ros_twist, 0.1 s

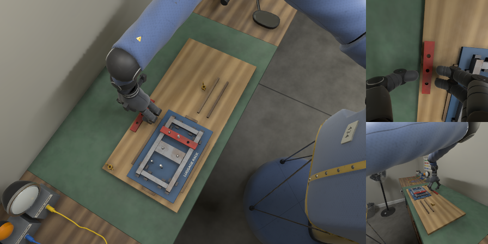R 797 -9 40, 0 -1 -100, -99 16 0, 35, tips 0 -30 159, 15 28 160, -15 28 160. Base. Camera 470 321 992, 16 -33 -93, -95 -32 -5

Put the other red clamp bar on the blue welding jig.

twist: {linear: {x: -0.005, y: 0.003, z: -0.035}, angular: {x: 0.00, y: 0.00, z: 0.00}}
gripper: {position: 0.035}
thumb: {thumb_x: 0.000, thumb_y: 0.000, thumb_z: 0.000}
index: {index_x: 0.000, index_y: 0.000, index_z: 0.000}
middle: {middle_x: 0.000, middle_y: 0.000, middle_z: 0.000}
cmd_vel: {linear: {x: 0.000, y: 0.000}, angular: {z: 0.00}}
